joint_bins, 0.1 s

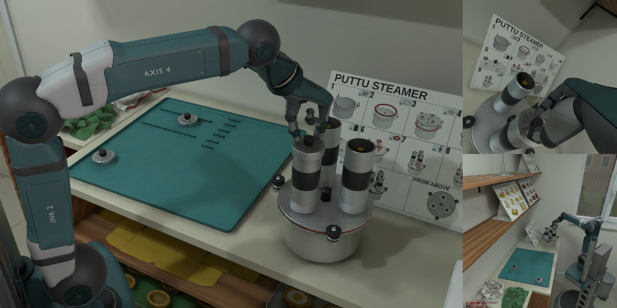R joints 6 -6 94 55 0, 530 -31 290, 0 0 -100, 100 -10 0, 13, tips 15 28 124, 15 67 125, 7 45 63. Torso joints 474. Base. Camera 60 -690 781, 35 75 -56, 90 -43 -2

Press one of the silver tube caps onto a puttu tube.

120 127 132 124 128 58 128 128 128 128 127 128 128 129 132 128 128 128 128
